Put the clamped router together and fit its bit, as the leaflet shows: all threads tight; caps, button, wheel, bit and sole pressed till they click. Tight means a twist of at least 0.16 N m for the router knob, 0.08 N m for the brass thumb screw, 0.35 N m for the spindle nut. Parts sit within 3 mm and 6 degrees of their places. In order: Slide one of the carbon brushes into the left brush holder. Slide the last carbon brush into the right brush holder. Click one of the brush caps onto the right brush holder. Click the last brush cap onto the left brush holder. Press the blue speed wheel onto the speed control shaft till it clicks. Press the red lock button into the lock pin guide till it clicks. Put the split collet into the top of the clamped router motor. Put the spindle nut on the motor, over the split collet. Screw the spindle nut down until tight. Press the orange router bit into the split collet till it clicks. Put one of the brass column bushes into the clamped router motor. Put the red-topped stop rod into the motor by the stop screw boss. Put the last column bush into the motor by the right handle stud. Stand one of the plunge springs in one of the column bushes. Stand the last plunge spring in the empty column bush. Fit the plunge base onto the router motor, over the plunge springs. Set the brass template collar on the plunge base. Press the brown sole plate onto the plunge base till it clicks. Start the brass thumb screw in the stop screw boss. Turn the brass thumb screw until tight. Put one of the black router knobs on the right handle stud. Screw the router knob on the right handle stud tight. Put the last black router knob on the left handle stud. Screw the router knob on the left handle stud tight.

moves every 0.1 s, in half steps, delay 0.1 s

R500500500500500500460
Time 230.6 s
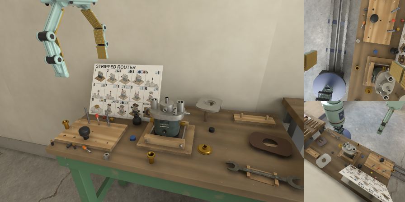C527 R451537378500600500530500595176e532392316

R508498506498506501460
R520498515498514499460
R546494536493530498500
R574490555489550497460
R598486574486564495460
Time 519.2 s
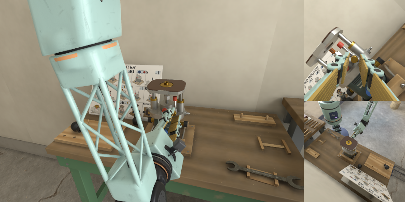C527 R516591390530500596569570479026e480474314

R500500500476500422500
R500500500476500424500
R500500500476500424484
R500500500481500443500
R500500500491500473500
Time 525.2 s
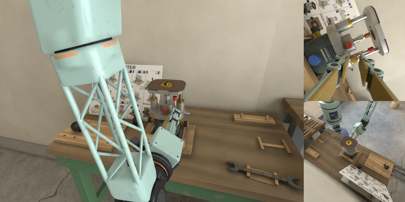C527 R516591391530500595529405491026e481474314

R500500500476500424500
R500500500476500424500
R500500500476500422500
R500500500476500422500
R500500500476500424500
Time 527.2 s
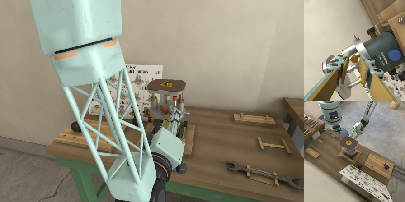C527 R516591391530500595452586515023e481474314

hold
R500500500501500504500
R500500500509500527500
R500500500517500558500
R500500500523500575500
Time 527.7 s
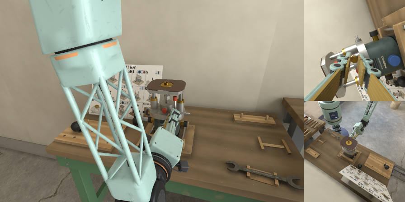C527 R516591391530500595444581518017e481474314

R500500500524500578500
R500500500525500580500
R500498500525500580500
R500500500525500580500
R500500500525500580500
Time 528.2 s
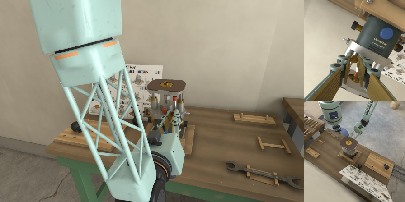C527 R516591391530500595406517529017e481474314

R500500500524500578500
R499500498524500578500
R499500498525500580500
R499500498525500580500
R500500500525500580500
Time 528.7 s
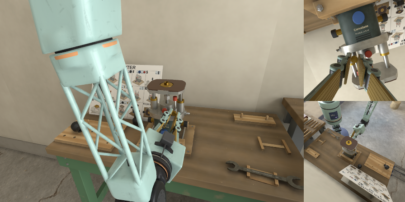C527 R516591391530500595421443525017e481474314

R500500500525500580500
R499500498525500580500
R499500498525500580500
R500500500525500580500
R500500500524500578500
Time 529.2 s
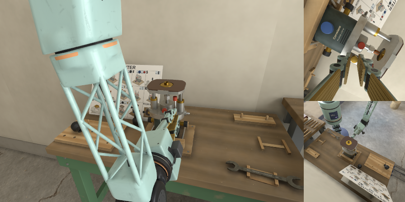C527 R516591391530500596481402506018e481474314

R500500500522500571500
R500500500518500561500
R500500500515500552500
R500500500513500544500
R500500500511500536500
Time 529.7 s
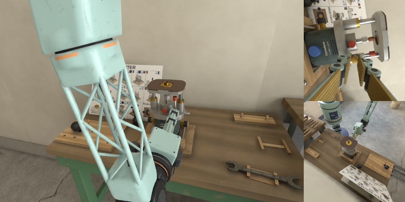C527 R516591391529500596537408489018e481474314

R500500500508500529500
R500500500504500515500
hold
hold
R500500500501500502513
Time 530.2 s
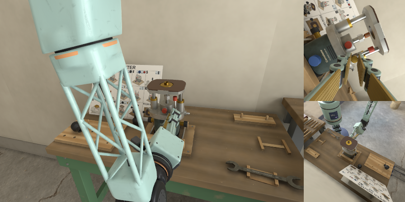C527 R516591391529500596551415484017e481473314

hold
hold
hold
hold
hold
R497500490
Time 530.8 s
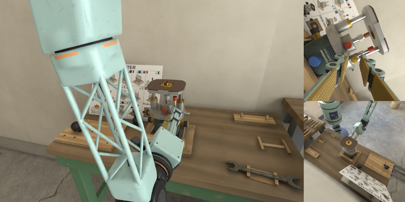C527 R516591391530500596552416484031e481474314

R495500481
R491500473
R490500470499502498500
R482500461497502495500
R472500456495500487500
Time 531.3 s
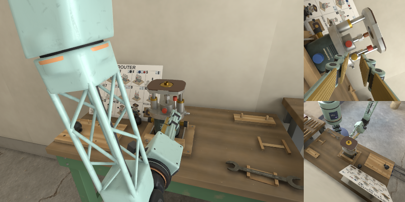C527 R512591382530501596549414485030e478473306

R458500457486498471500
R447500462476500455500
R445498485472502449500
R449498511471504452500
R459502531470506454500
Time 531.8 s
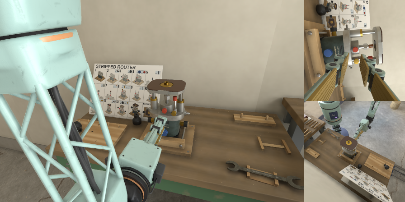C527 R500591377532507594515401503031e478467296

R460500537468504457500
R462500543468502457500
R463500547466498457500
R463500549465496460500
R464500551465494460500
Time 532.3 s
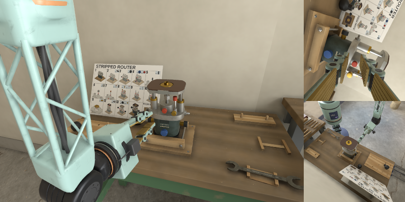C527 R490591388541520589476408532030e483460305

R464502551465492460500
R466502554463490460500
R467502556463488462500
R467502558463486462500
R466502560462482464500
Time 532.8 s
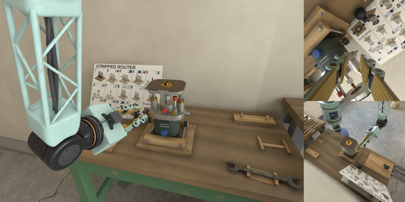C527 R481592403546532583444439555031e488457314

R467502564462480464500
R471504572462480466500
R473512579464480466500
R479518596465478470500
R486528605468480473500
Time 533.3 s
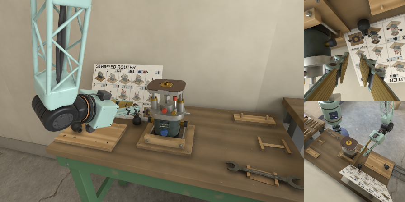C527 R473594422547545576422481559031e493459327

R494544597476484479500
R498556573484486486535
R500550539492490492500
R502536516
R501520502
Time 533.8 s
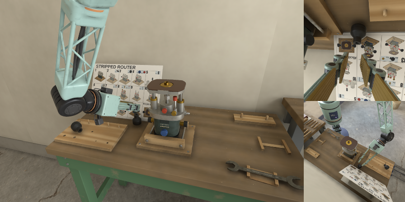C527 R472605438548550572417501555046e494471339

hold
hold
R502500499
hold
hold
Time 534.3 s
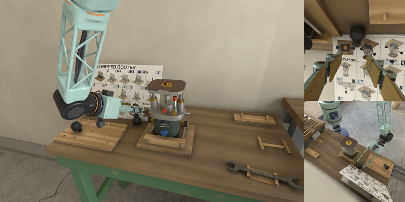C527 R472606438547550573416500554066e494471339

hold
R501510502
R501522504
R502538506
R503546505500498500500
R503552505
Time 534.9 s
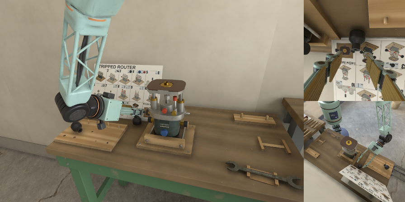C527 R473612439547550573416500554066e493476341

R501552504
R500548500
R499544498
R500530500
R500520500498500501474
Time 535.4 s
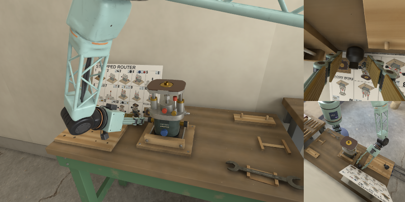C527 R473625440547550573416500554066e491486342

R500508500
hold
hold
hold
hold
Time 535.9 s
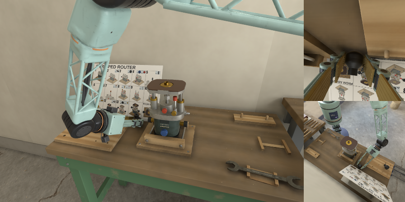C527 R473626440547550573416500554047e491487343

hold
hold
R500490500500500500490
R500480500
R500470500
R499466498500500500500
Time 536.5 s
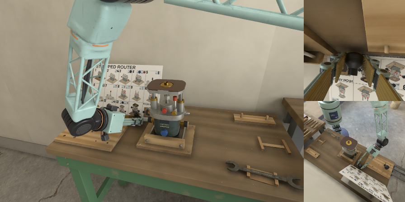C527 R473622440546550573415500553047e491483342

R500462485499498498500
R498454469498496494500
R494446437495492489500
R491440409492488484500
R495438386488484478500
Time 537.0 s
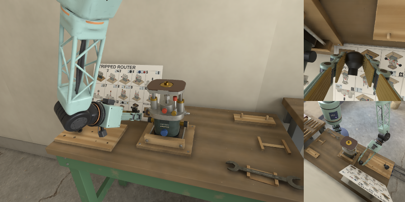C527 R472608425542550576411508544047e492469333

R503442377485482473500
R526452378480478462500
R552460383475476451500
R577472398470476442500
R592480408468476438500
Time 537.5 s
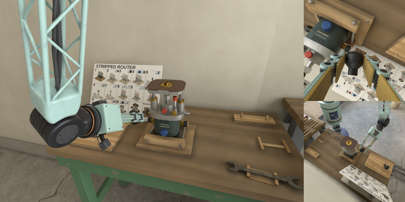C527 R484598395542549577414550515047e492449313

R602490422467478434500
R606494431467480434500
R608500439467482434500
R610500445465482435500
R615500456463484435500
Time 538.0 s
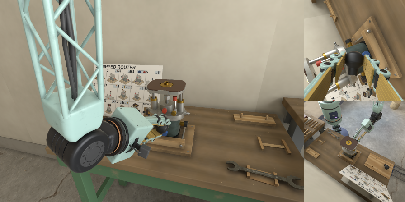C527 R511596378551545574456587478047e493444307

R621500467463488435500
R628500492462494440500
R627500521464500447500
R609502563473512468500
R584500592486520487500
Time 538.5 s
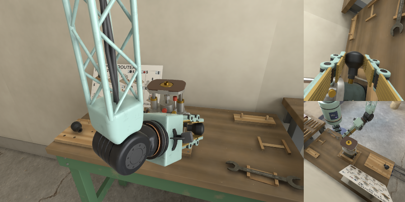C527 R540596380565541564493587452047e497445320

R547500602496522499500
R517500591502514506500
R491500560504504507500
R481502532505498505500
R484500510
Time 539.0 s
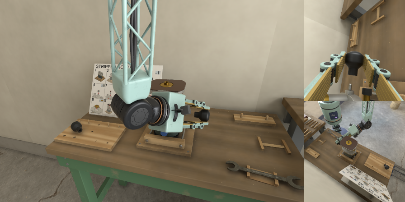C527 R544596399572544554484586451047e507445337

hold
hold
hold
R494502502501500502500
R491502504
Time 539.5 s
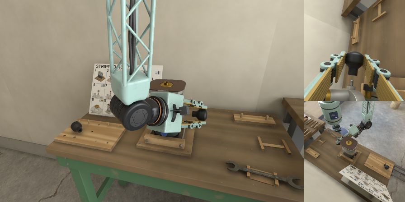C527 R543596400571543556485587452047e507445337

R489500505
R490500503
R490500503500498500500
R492500502
hold
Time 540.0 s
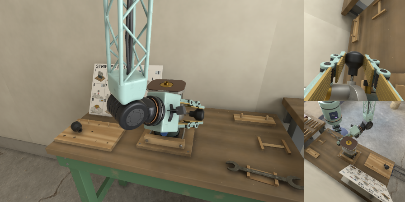C527 R540597401570543556485587452047e506446336

R498500501
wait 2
R498500501
R496500501
R494500502
R492498502
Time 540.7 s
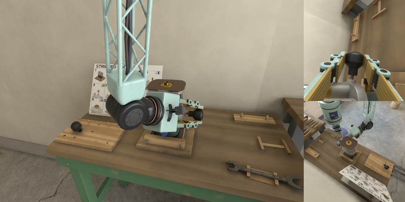C527 R539597401570544556485586452047e506446336

R494498502
R496500501
hold
hold
R498500501501500502513
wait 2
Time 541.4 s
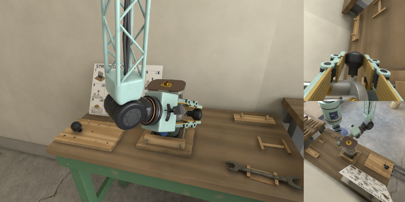C527 R539596401570543557485587452048e506446336

hold
hold
hold
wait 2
R510500497
R519500493
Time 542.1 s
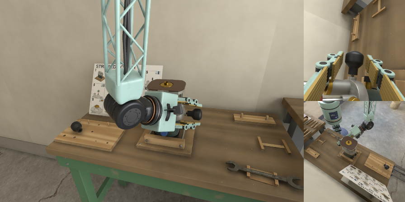C527 R538596401570544557484587452060e506445336

R529500491
R536500489
R544500487
R545498484
R536490472499502498500
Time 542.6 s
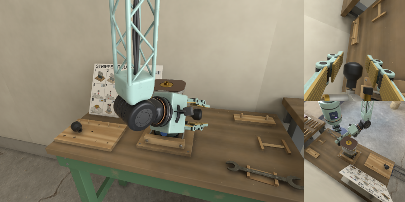C527 R548597398570544557484587452060e508443337

R522480457499504498500
R501462432498506501500
R485448409497510505500
R471440402497524513500
R467444413494538524500
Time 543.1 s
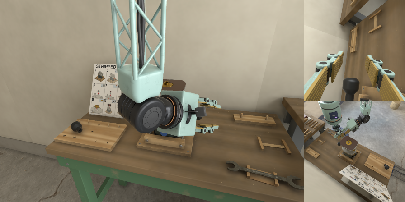C527 R550588381570546554480586453060e510430323

R474458441491550535500
R482472463489558544500
R486484485486560549500
R488488493487560553500
R489490499489558554500
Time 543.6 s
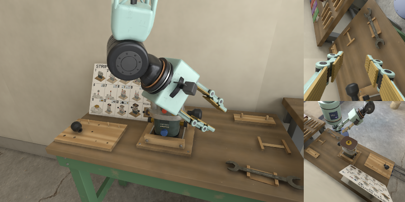C527 R544579370565573519434567467060e534408326

R488492501492556556500
R489494505494556555500
R489494507498558554500
R489494513501562551500
R491494515502562547500
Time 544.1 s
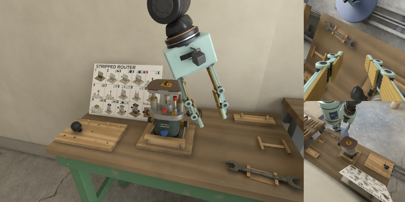C527 R541578370523597491404524514060e562394332

R493496520500562541500
R493496520497562536500
R491496523489562530500
R494498524482562525500
R496502526474562525500
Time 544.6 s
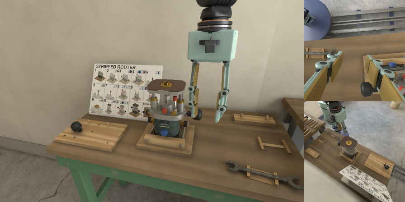C527 R540577375487598483423501564060e579391339

R496500524466560527500
R496498524458556529500
R494500524453552533500
R496498524452550537500
R496498526453548541500
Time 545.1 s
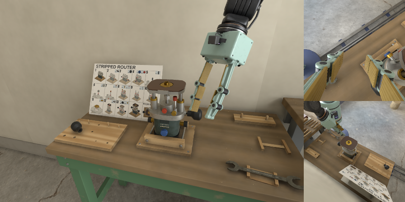C527 R539577380456583466458514590060e594402361

R496498526453546543500
R497498528452546545500
R499498529454546547500
R502498531456546546500
R502496532457550548500
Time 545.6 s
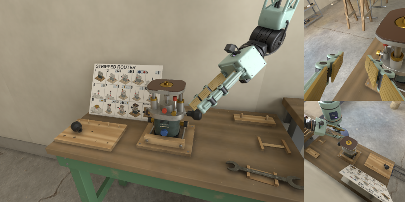C527 R538576387415541467488545588060e613426388

R504498540461552547500
R507498552464556546500
R511500567472558542500
R523504595486558533500
R530514614497554521500
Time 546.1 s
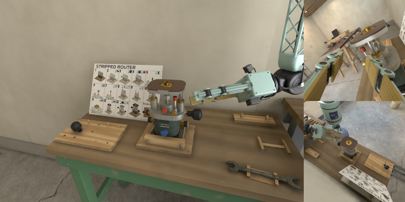C527 R541576403400503507508566575060e625455406

R522546585499542511500
R509576541495532505500
R496576499492520502500
R491558473492510500500
R489544464
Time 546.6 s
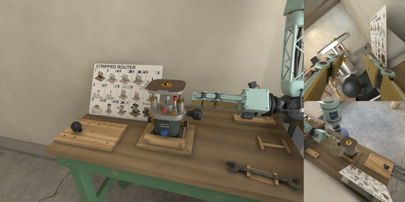C527 R543589412404499529520569569060e624476414

R489542464
R488536468
R491526473
R496516485
hold
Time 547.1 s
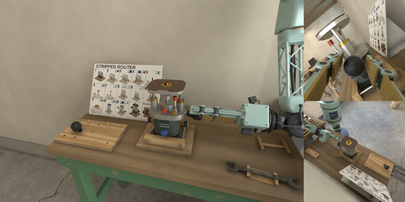C527 R541598404405500531522570568060e620487417

hold
hold
hold
R499500502498498501479
hold
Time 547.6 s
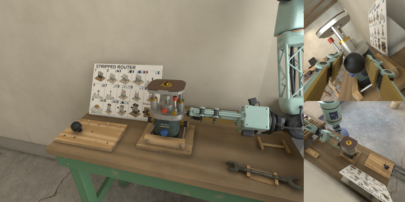C527 R541598404405500530521570568060e620487417

R500500500
hold
hold
hold
hold
R500500500499500498490
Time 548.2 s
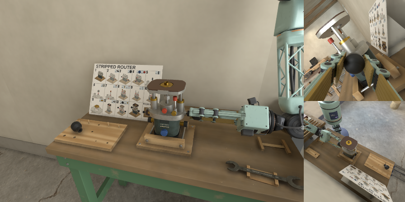C527 R541598404404500529521571567045e620487417

hold
hold
R498500501468502510500
R496500501435502521500
R496500501422500524500
